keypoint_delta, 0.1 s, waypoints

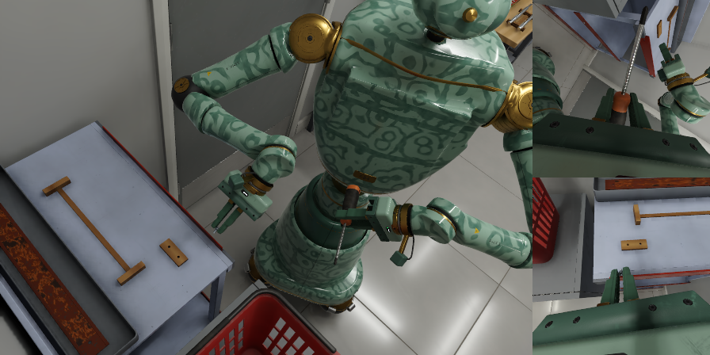R 16 842 450, -52 73 -44, -76 -17 62, 8. L 295 802 466, -75 60 29, -59 -80 12, 26. Base. Camera 1838, 12 81 57, 99 -14 0

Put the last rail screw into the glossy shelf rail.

R540554536452441480468423456 L501501500515520498485479504 B500500500
